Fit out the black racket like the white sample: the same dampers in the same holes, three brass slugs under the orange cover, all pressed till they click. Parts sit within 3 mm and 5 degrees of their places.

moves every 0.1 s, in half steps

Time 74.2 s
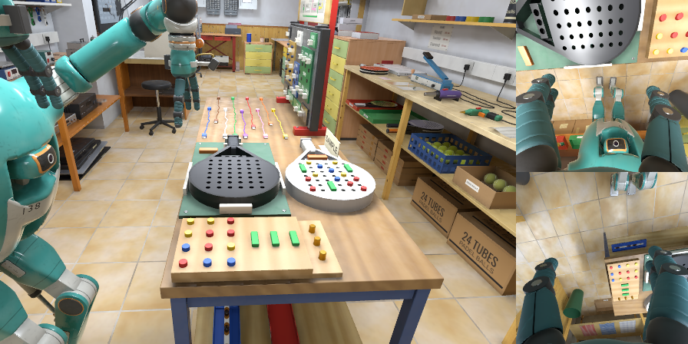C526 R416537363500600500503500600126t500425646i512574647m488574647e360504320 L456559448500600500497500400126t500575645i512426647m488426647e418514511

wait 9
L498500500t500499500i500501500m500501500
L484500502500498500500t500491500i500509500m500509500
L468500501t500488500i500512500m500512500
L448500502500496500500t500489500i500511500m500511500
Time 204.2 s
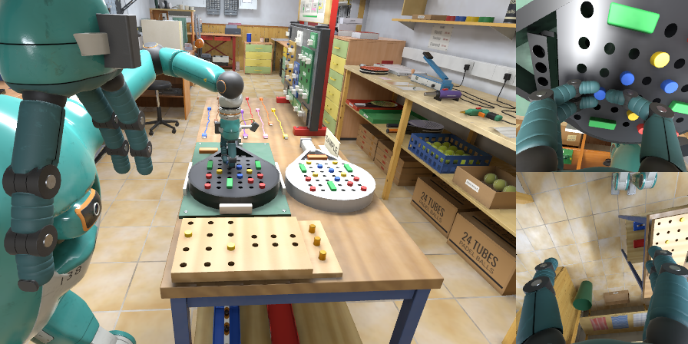C526 R467537309500600500503500600126t500425646i512574647m488574647e412503266 L482604470500600501523501403008t500513629i512489631m488488631e420538511

L498480498t500504500i500496500m500496500
L499474486500502498500i500496500
L497472468
L490478441500502500500t500501500m500499500
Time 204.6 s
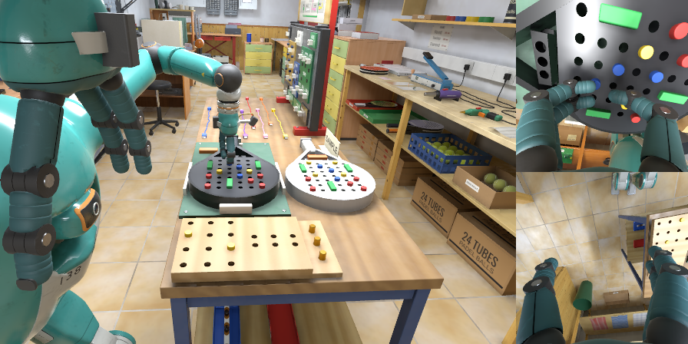C526 R467537309500600500503500600126t500425646i512574647m488574647e411503266 L481599466501600500522500402016t500517629i512484631m488484631e421537511

L485486417500504500500
L484494405500504500500e563504485
L481500401498504502500
L481500401498506500500
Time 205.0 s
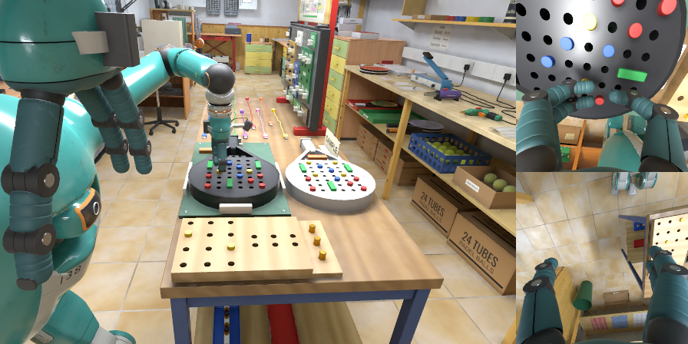C526 R467537309500600500503500600126t500425646i512574647m488574647e411503266 L477597446501600500519500402018t500518629i512483631m488483631e434538508

L481502401500506500500
L483500401500504500500e591504452
L483500401498504500500e588496440
L481500401498506500500
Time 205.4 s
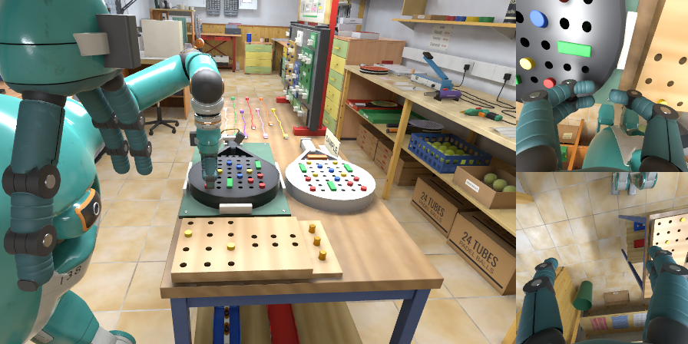C526 R467537309500600500503500600126t500425646i512574647m488574647e412503266 L473597427501600501516501401018t500518629i512483631m488483631e454539497

L481502401498506500500
L481504401498504502500
L482508403500504502500
L485522413500504500500
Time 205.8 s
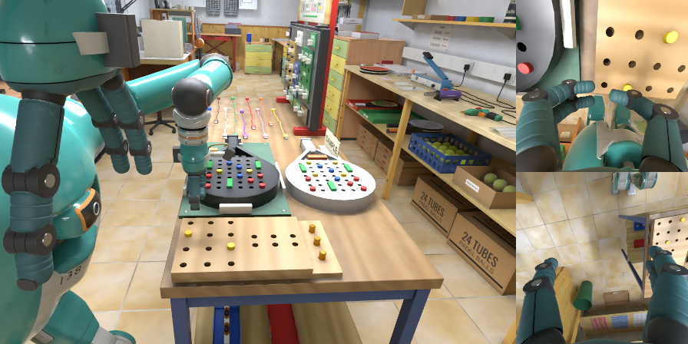C526 R467537309500600500503500600126t500425646i512574647m488574647e411503266 L468598403500600501511501401018t500518629i512483631m488483631e472540477

L486534429498504498500e544512427
L492536459e523512455
L496530482498502500500
L500518496
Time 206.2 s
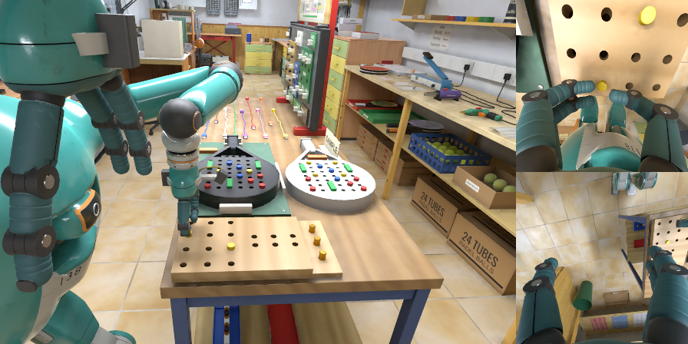C526 R467537308500600500503500600126t500425646i512574647m488574647e412503266 L466605392500600500509500400018t500518629i512483631m488483631e479543466

hold
hold
hold
L500508500
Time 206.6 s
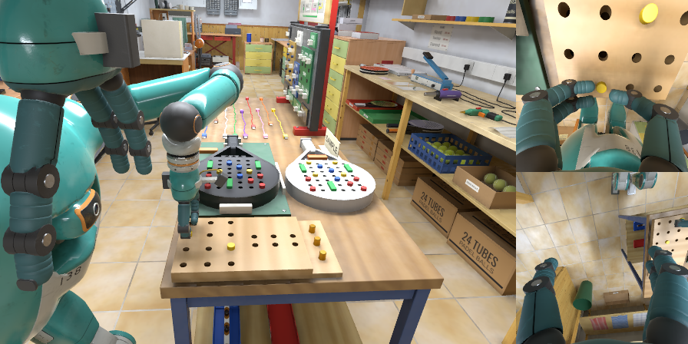C526 R467537308500600500503500600126t500425646i512574647m488574647e412503266 L466606392500600500509500400018t500518629i512483631m488483631e479543466

L500516498
L498518498
L498516500t500495500i500504500m500505500
L500512500i500505500
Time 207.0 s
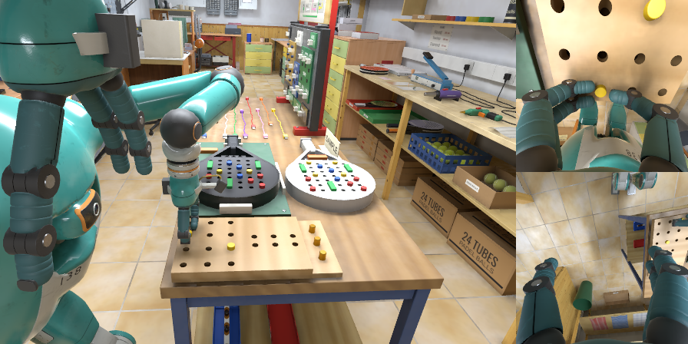C526 R467537308500600500503500600126t500425646i512574647m488574647e412503266 L466610392500600500509500400016t500517629i512484631m488484631e480546466

L500506500t500495500i500505500m500505500
L500502500t500497500i500505500m500505500
Lt500502500i500501500m500505500
Lt500501500m500501500
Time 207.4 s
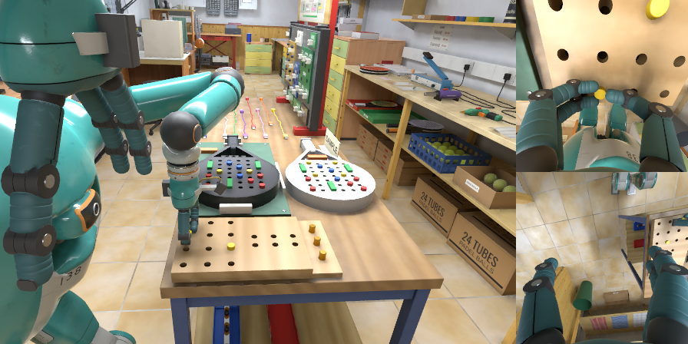C526 R467537309500600500503500600126t500425646i512574647m488574647e412503266 L466610392500600500509500400008t500514630i512488631m488490631e480546465

Lt500497498i500503498m500502498
Lt500494496i500505497m500503497
Lt500495497i500504498m500502498
Li500505498m500503498
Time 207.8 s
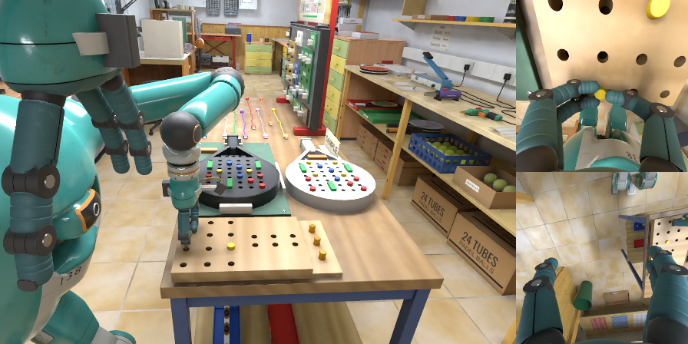C526 R467537309500600500503500600126t500425646i512574647m488574647e412503266 L466610392500600500509500400006t500513628i512488630m488490630e480546465

hold
L500492500t500495498m500504498
L500482500
L500472498
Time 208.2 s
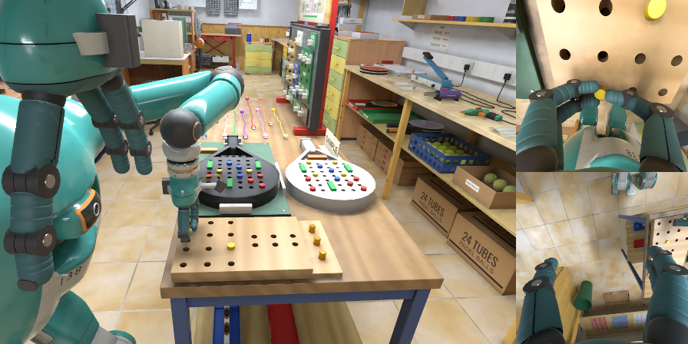C526 R467537309500600500503500600126t500425646i512574647m488574647e412503266 L466608392500600500509500400006t500512628i512488631m488490630e479545466

L500464500
L503454510i500506497m500505498
L509448523
L515452547
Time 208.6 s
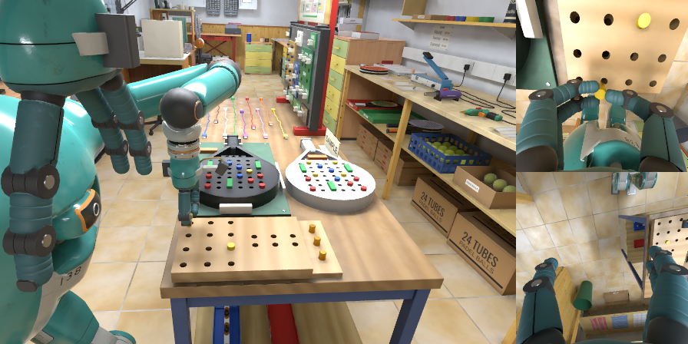C526 R467537308500600500503500600126t500425646i512574647m488574647e412503266 L467599394500600500509500400006t500512629i512488631m488490631e477540469

L522462570e452482574
L527478588e438490583
L530490595
L531496597
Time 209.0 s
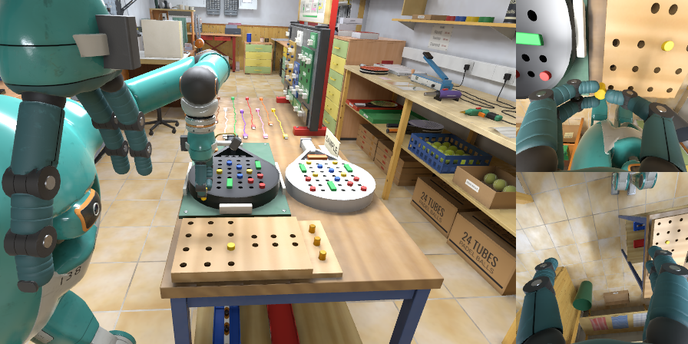C526 R467537308500600500503500600126t500425646i512574647m488574647e412503266 L472593413500600499509499400006t500512629i512489631m488490631e464538487

L530498595
L530500595
L530500595502500500500
L530500595
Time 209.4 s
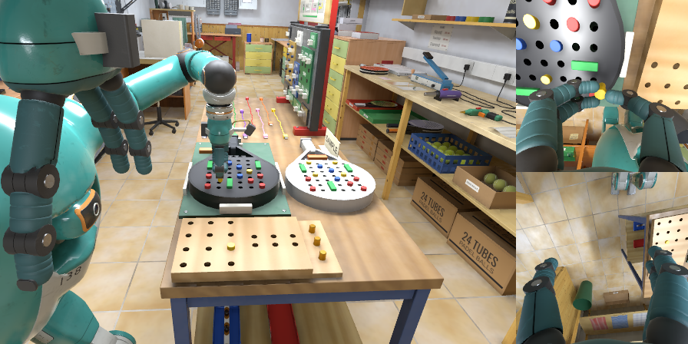C526 R467537309500600500503500600126t500425646i512574647m488574647e412503266 L480593434500600499509499400006t500512629i512489631m488490631e447540501

L533500597
L533500597
L530500595
L530500595
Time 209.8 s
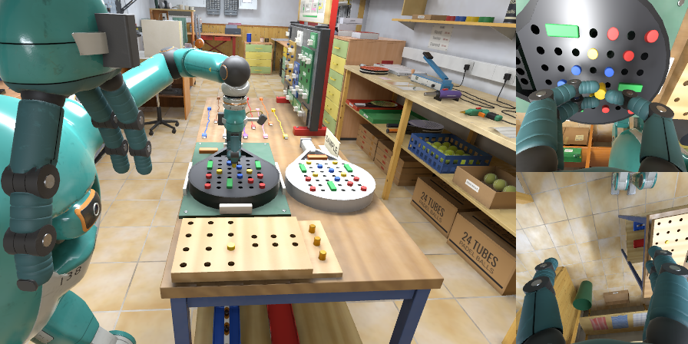C526 R467537309500600500503500600126t500425646i512574647m488574647e412503266 L487593455500600500509500400006t500512629i512489631m488490631e434539508

L530502595
L527506588
L524512578
L518520554t500496498i500507496
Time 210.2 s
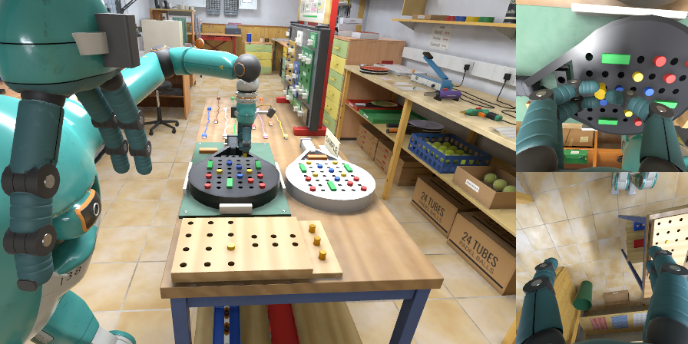C526 R467537309500600500503500600126t500425646i512574647m488574647e412503266 L493594475500600500509500400006t500512629i512489631m488490631e427539510

L509522527
L503514510
hold
L500500500
hold
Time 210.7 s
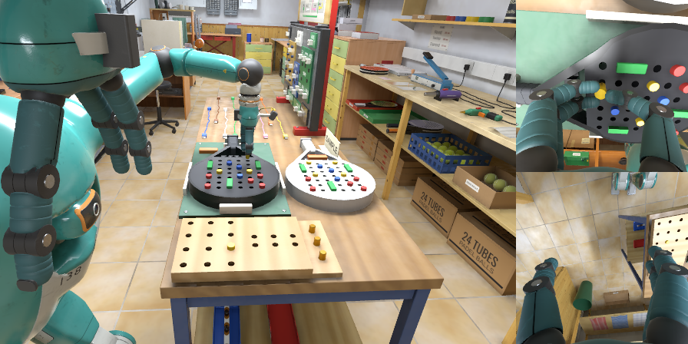C526 R467537308500600500503500600126t500425646i512574647m488574647e412503266 L495597478500600500509500400006t500513629i512489631m488490631e427539510

Lt500494498m500505497
L500504500t500492497i500509495m500507496
L500508500
L500512500500500502500t500492496i500510494m500508496
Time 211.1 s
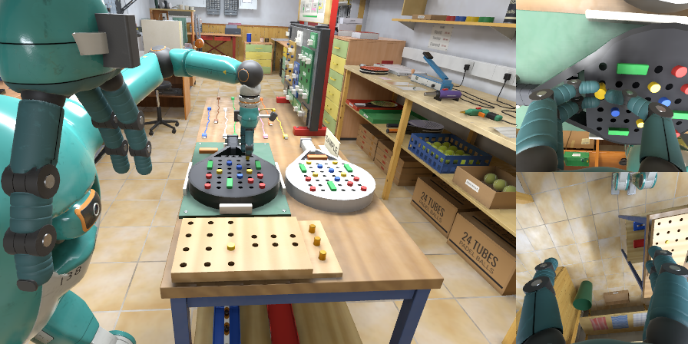C526 R467537309500600500503500600126t500425646i512574647m488574647e412503266 L495598479500600500509500400006t500512629i512489631m488490631e427540510

L500512500
L500510500
L500510498
L500510498
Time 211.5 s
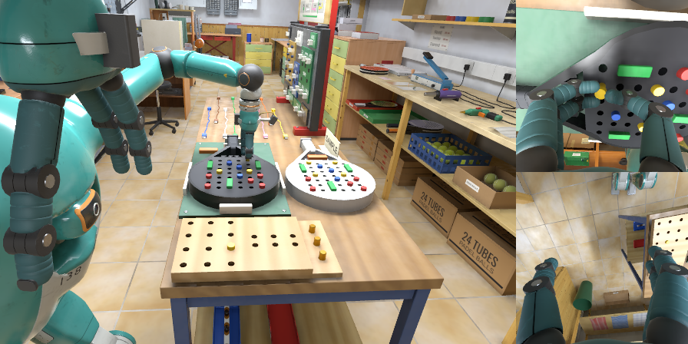C526 R467537309500600500503500600126t500425646i512574647m488574647e412503266 L495601478500600500509500400005t500512629i512489631m488490631e427540510

L500510498
L500510498
L500510498
L500510498
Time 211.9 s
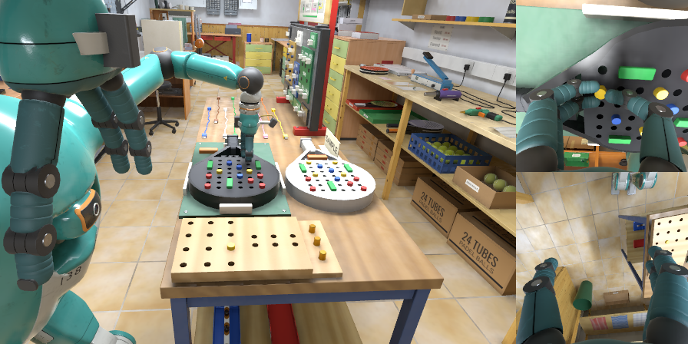C526 R467537309500600500503500600126t500425646i512574647m488574647e412503266 L495603478500600500509500400005t500512629i512489631m488490631e427540510

L500510498t500491496m500508495
L500510498t500490495i500512493m500509494
L500510498t500489493i500513492m500510493
L500514500t500488493m500511493
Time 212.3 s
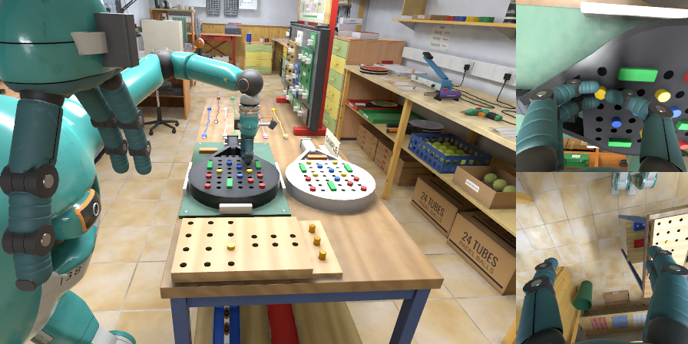C526 R467537308500600500503500600126t500425646i512574647m488574647e412503266 L495604478500600500509500400006t500512629i512489631m488490630e428541510

L500518500
L500518500
Lt500487492i500512494m500511494
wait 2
L500508500t500492496i500508497m500507497
L500500500t500499500i500502500m500501500
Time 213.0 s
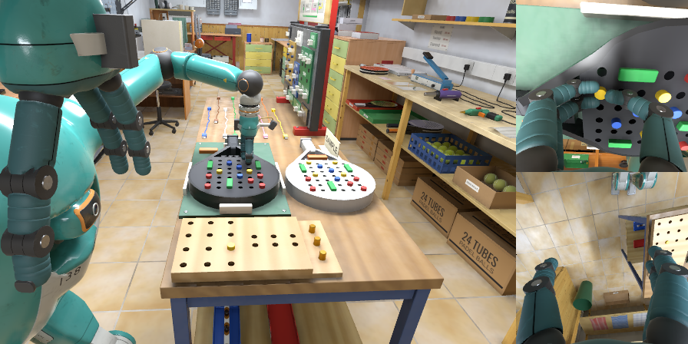C526 R467537308500600500503500600126t500425646i512574647m488574647e412503266 L495604478500600500509500400006t500512629i512489630m488490630e428541510

L500498500t500501500i500499500m500499500
L500496500t500503500i500497500m500497500
L500490500t500504500i500496500m500496500
L500480498t500504500i500496500m500496500
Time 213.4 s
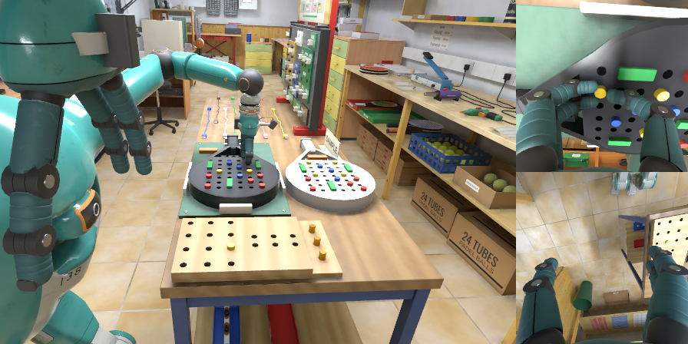C526 R467537308500600500503500600126t500425646i512574647m488574647e412503266 L495604478500600500509500400010t500514629i512487631m488488631e428541510

L500474484m500495500
L498472464i500498500e513492495
L499480434e529496491
L497488412e545502485
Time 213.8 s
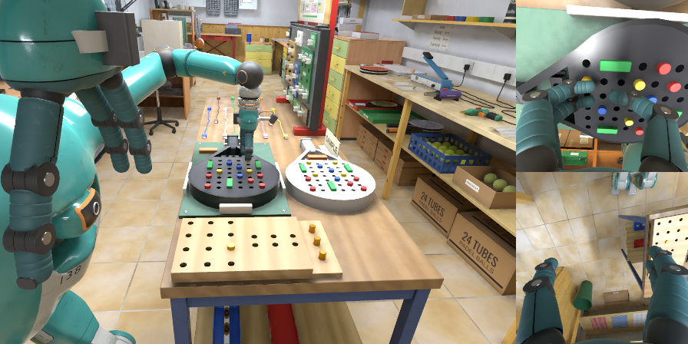C526 R467536309500600500503500600126t500425646i512574647m488574647e411503266 L494598470500600500509500400017t500518629i512483631m488483631e431540509

L495496400e556506480
L497498396
L497500394
L497500394
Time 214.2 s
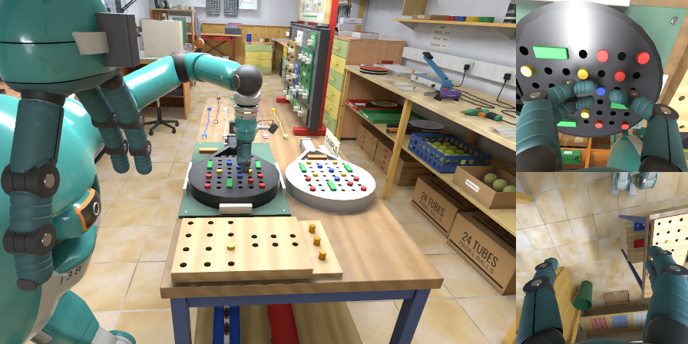C526 R467537309500600500503500600126t500425646i512574647m488574647e411503266 L493597447500600501509501400018t500518629i512483631m488483631e445541503

L495502394
L495502396e573500446
L497500396
L497500396
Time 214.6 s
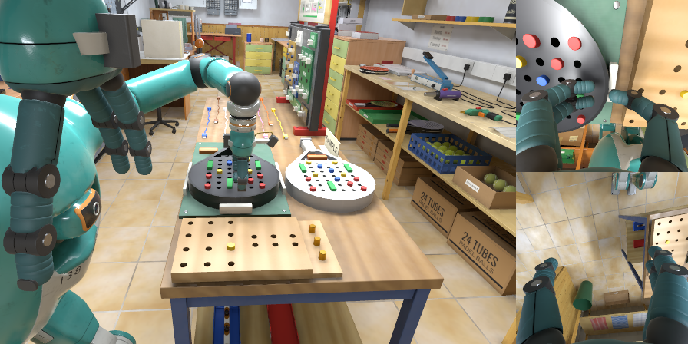C526 R467537309500600500503500600126t500425646i512574647m488574647e412503266 L492597426500600501509501400018t500518629i512483631m488483631e461542491

L495500394
L495500394
L497504396
L497510398e549500412
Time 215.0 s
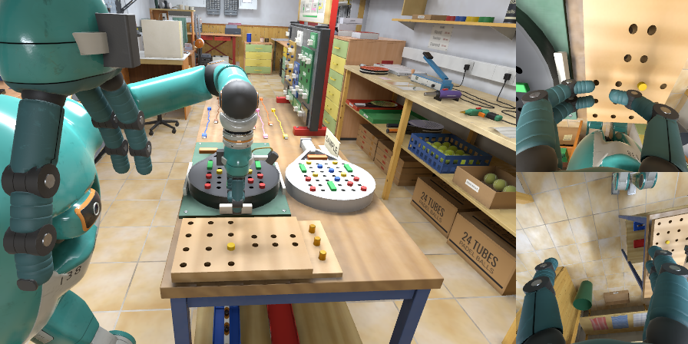C526 R467537309500600500503500600126t500425646i512574647m488574647e411503266 L490598400499600501509501400018t500518629i512483631m488483631e476544473

L496522408
L496532424
L497536452
L500534480
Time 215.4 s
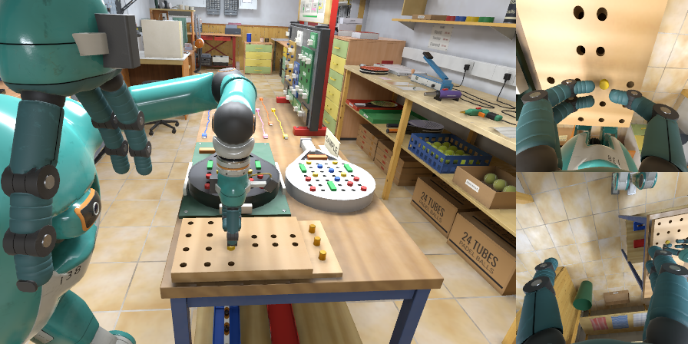C526 R467537308500600500503500600126t500425646i512574647m488574647e411503266 L489604383499600501509501400018t500518629i512483631m488483631e482546458

L499520494
hold
L500500500
hold
L500502502
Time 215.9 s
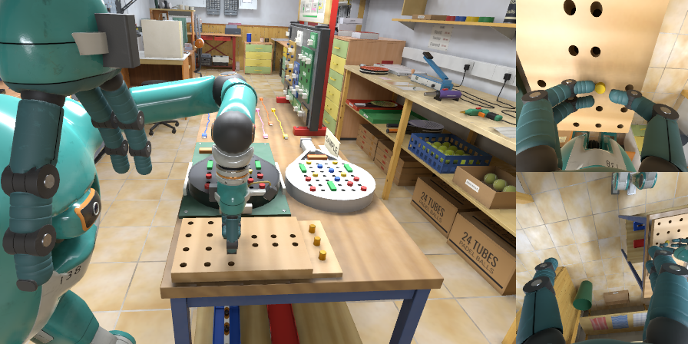C526 R467537308500600500503500600126t500425646i512574647m488574647e411503266 L489606383499600500509500400018t500518629i512483631m488483631e483548457

L500508500500498498500
L500514500
L500516500
L498516500t500495500i500504500m500504500
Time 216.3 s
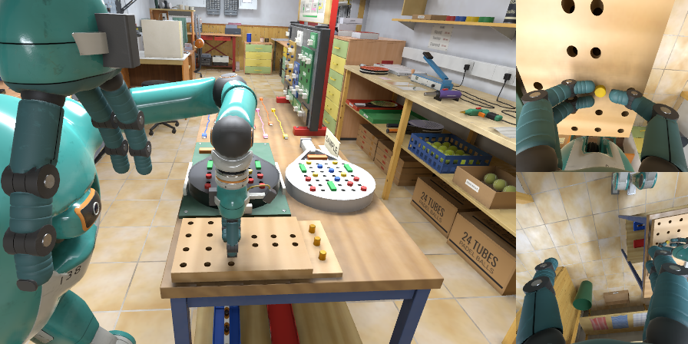C526 R467537308500600500503500600126t500425646i512574647m488574647e411503266 L490609383500600500510500400018t500518629i512483631m488483631e483549457

L498510500t500494500i500505500m500505500
L500504500i500505500m500505500
Lt500497500i500505500m500505500
L500502500t500502500i500505500m500505500
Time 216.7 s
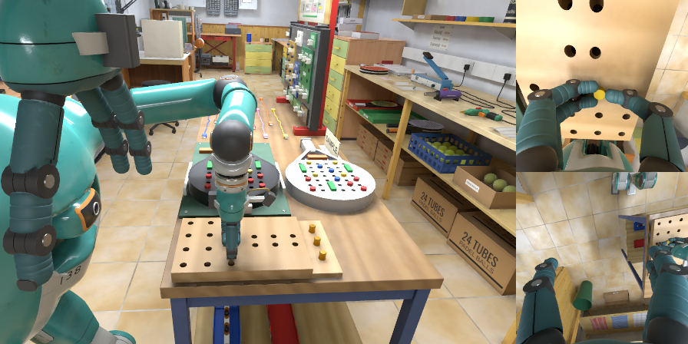C526 R467537308500600500503500600126t500425646i512574647m488574647e411503266 L489610383500600500510500400008t500513630i512488631m488488631e483550457

Lt500500499i500501499m500501499
Lt500496497i500503498m500503498
Lt500492496i500504497m500504497
Lt500492496i500505497m500505497
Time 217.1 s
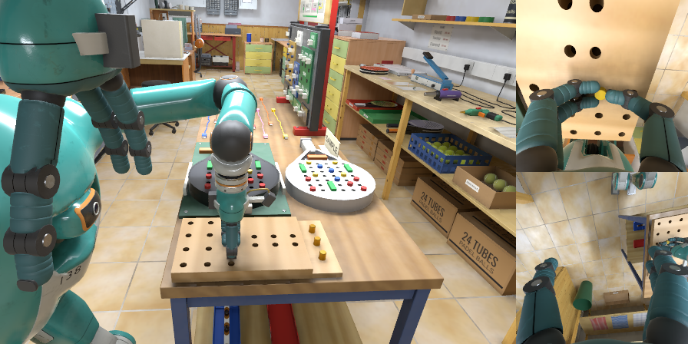C526 R467537309500600500503500600126t500425646i512574647m488574647e411503266 L489610383500600500510500400007t500513629i512489631m488489631e483550457

Lt500492496i500506497m500506497
L500498500i500507497m500507497
L500492500
L500482500i500507496m500507496
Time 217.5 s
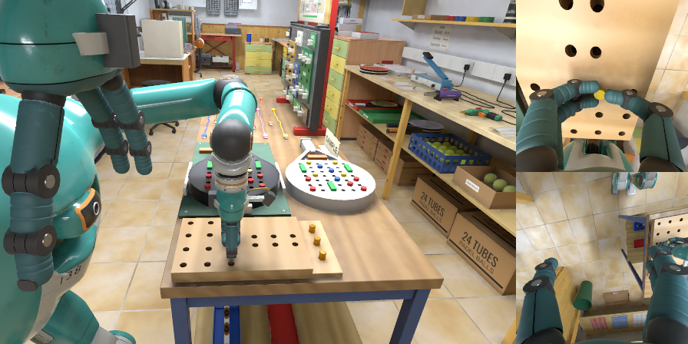C526 R467537309500600500503500600126t500425646i512574647m488574647e411503266 L489610383500600500510500400006t500512629i512489631m488489631e483549457

L502472500
L500464502
L499454510
L495448525
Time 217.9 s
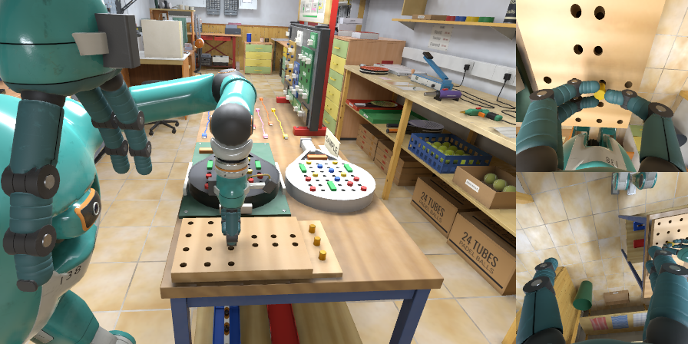C526 R467537308500600500503500600126t500425646i512574647m488574647e411503266 L489603383500600500510500400006t500512629i512489631m488489631e482545458

L490452553
L486462580e464476576
L482478596e451482588
L481490601
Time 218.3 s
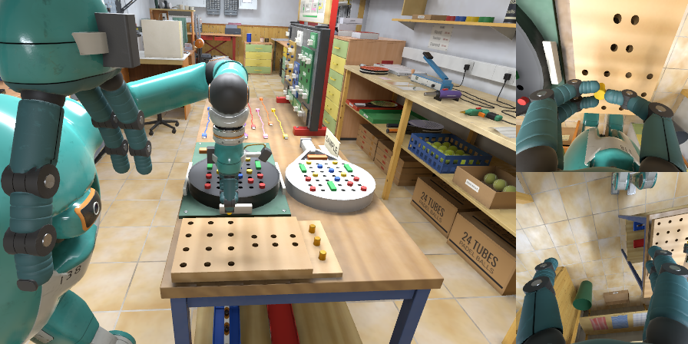C526 R467537309500600500503500600126t500425646i512574647m488574647e411503266 L487593400501600500510500400006t500512629i512489631m488489631e474540474

L481498603
L483500602
L483500602
L481500603
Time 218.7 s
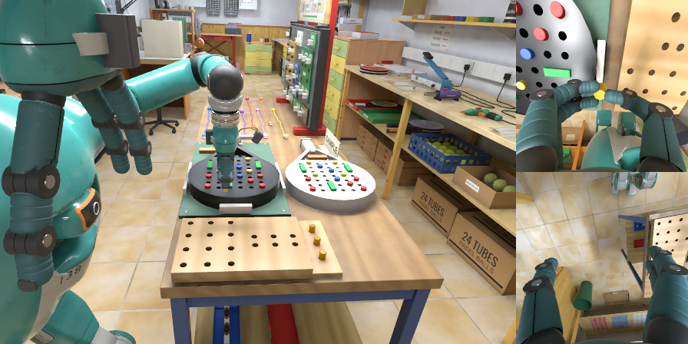C526 R467537309500600500503500600126t500425646i512574647m488574647e411503266 L483593423501600500510500400006t500512629i512489631m488489631e458541493

L481498603
L481498603
L481500603
L481500603t500494497m500508495
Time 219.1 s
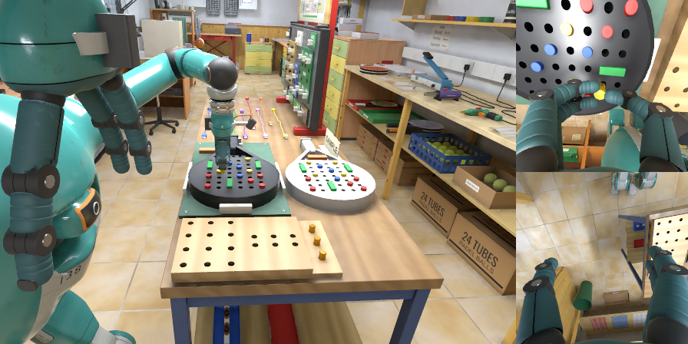C526 R467537309500600500503500600126t500425646i512574647m488574647e411503266 L479593446501600500510500400006t500512629i512489631m488489631e436539507

L481500603
L483500602
L484506596e416490509
L485512584
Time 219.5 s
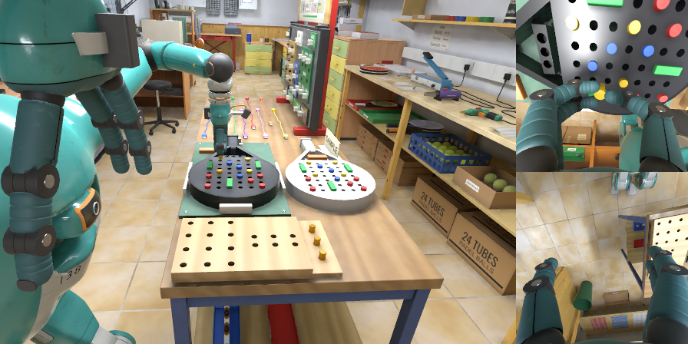C526 R467537309500600500503500600126t500425646i512574647m488574647e411503266 L475593466501600500510500401006t500512629i512489631m488489631e414535512

L490518557
L493522533
L498514514
hold
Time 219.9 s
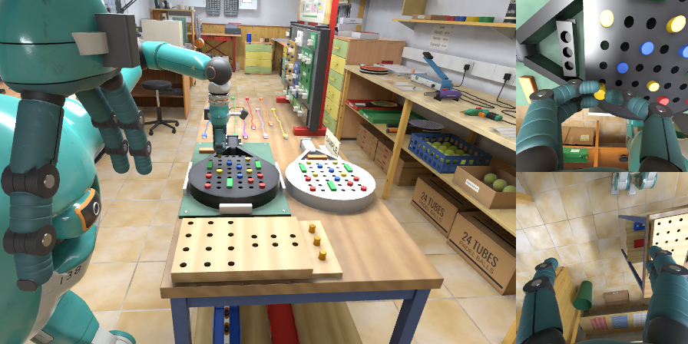C526 R467537309500600500503500600126t500425646i512574647m488574647e411503266 L474597477501600500510500400006t500512629i512489631m488489631e407535512

L500502500
hold
Lt500492496i500509495m500509494
L500504498t500490494i500511493m500511493
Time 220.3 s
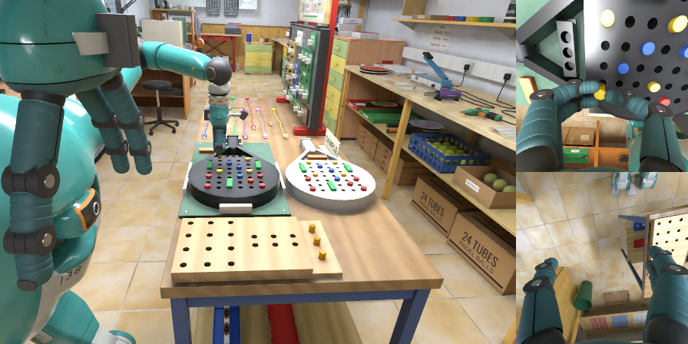C526 R467537309500600500503500600126t500425646i512574647m488574647e411503266 L474598477501600500510500400006t500512629i512489631m488489631e407535512

L502508496500500502500t500489494m500512493
L502510498i500512493
L500512500
L500512500
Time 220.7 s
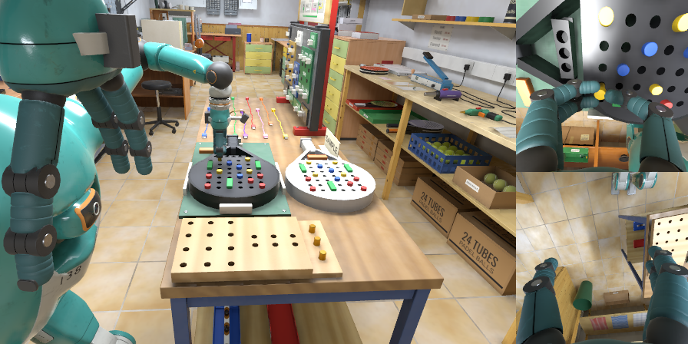C526 R467537309500600500503500600126t500425646i512574647m488574647e411503266 L474600477500600500510500400006t500512629i512489631m488489631e408535512

L500510500
L500510498t500490495i500511494m500511493
L500508498t500492497i500509495m500509495
L500508500m500509494
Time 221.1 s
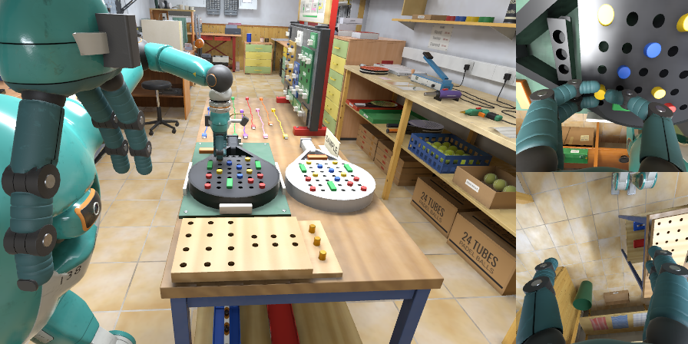C526 R467537309500600500503500600126t500425646i512574647m488574647e411503266 L474602476500600500510500400006t500512629i512489631m488489631e409535512

L500510500t500492496
L500510498
L500510498
L500510498
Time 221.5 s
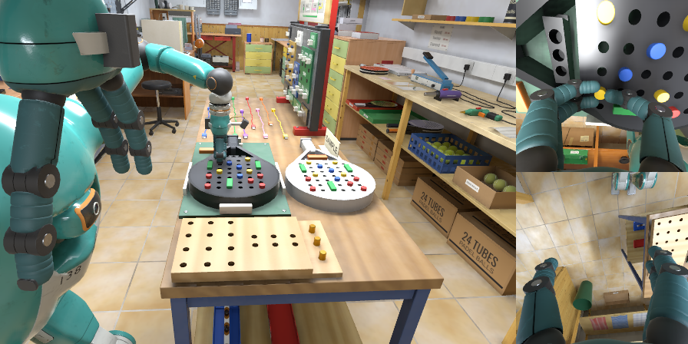C526 R467537309500600500503500600126t500425646i512574647m488574647e411503266 L474604476500600500510500400006t500512629i512489631m488489631e409535512

L498510500t500491495i500510494m500510494
L498514500t500490494i500511493m500511493
L498518500t500488494m500512493
L500520498t500488494
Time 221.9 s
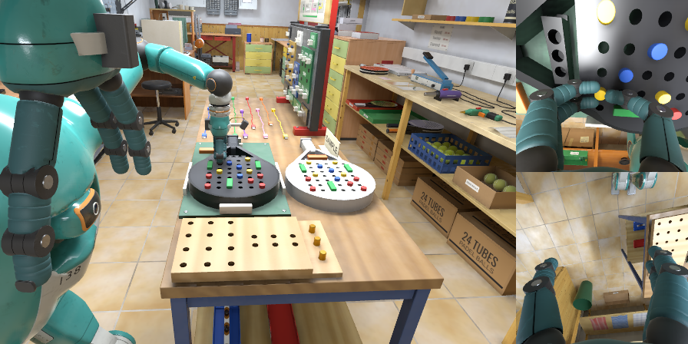C526 R467537308500600500503500600126t500425646i512574647m488574647e411503266 L474605476500600501510500401006t500512629i512489630m488489630e409535512

Lt500487492m500511494
L500500502500500500500
L500500500
L500502500
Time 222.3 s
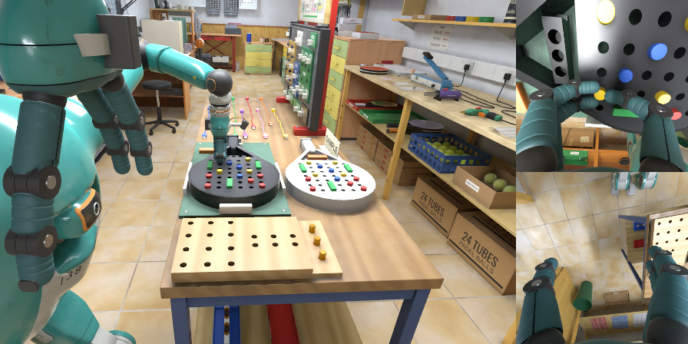C526 R467537309500600500503500600126t500425646i512574647m488574647e412503266 L474604476500600501510501401006t500512629i512489630m488489630e409535512

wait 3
L498500498t500491495i500509496m500509496
Lt500497499i500503499m500503499
Lt500501500i500499500m500499500
L498496500498500502500t500502500i500498500m500498500
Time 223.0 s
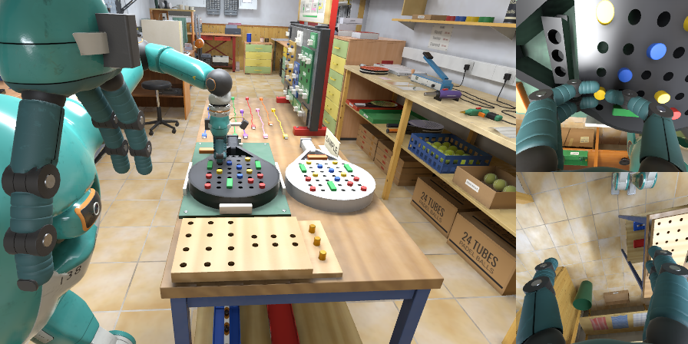C526 R467537309500600500503500600126t500425646i512574647m488574647e411503266 L474604476501600501510501401007t500512629i512489631m488488631e409535512

L498480500t500504500i500496500m500496500
L500464500t500505500i500496500m500495500
L500458500i500496500m500497500
L500462500m500498500
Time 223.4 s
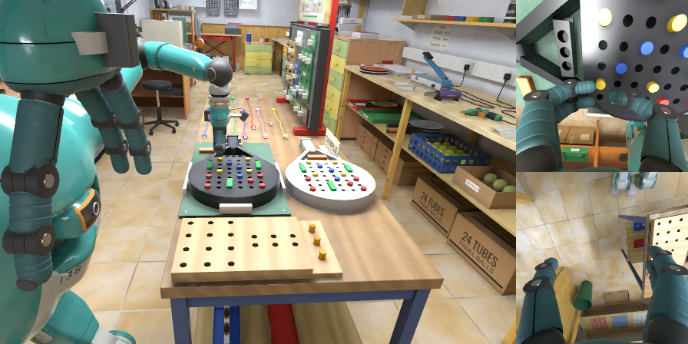C526 R467537308500600500503500600126t500425646i512574647m488574647e411503266 L474597476500600500510500400017t500518629i512484631m488484631e408535512

L500478500
hold
L500500500
hold
Lt500501501
Lt500507507i500493506m500493506
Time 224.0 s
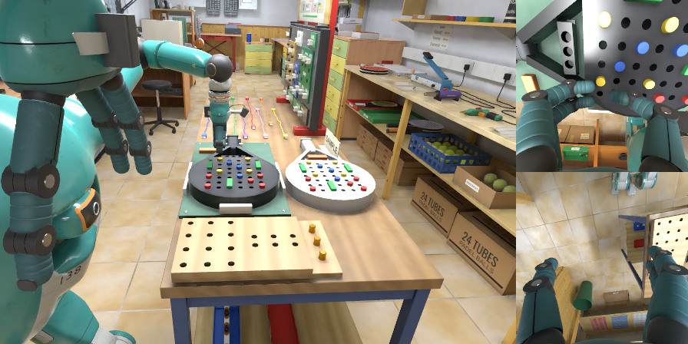C526 R467537309500600500503500600126t500425646i512574647m488574647e411503266 L474595476500600500510500401019t500519630i512483631m488483631e408534512

Lt500522515i500476515m500476515
Lt500539517i500456517m500456517
Lt500546509i500453508m500453508
Lt500533501
